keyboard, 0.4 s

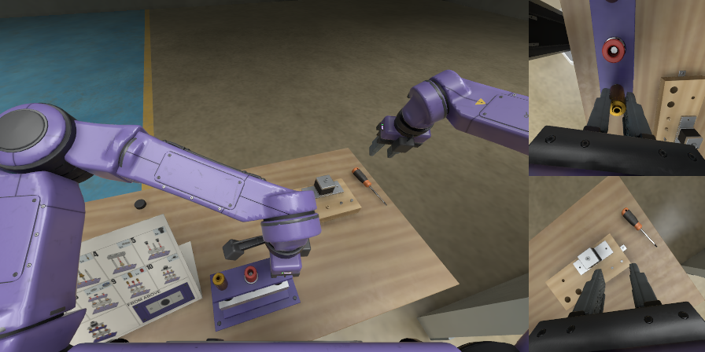R 331 389 419, 6 94 34, 99 0 -17, 38. L 34 456 138, 0 100 0, -5 0 100, 23. Base. Head 0 50. Camera 701, 0 77 64, 100 0 0

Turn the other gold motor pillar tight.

L> s1 e13 x7
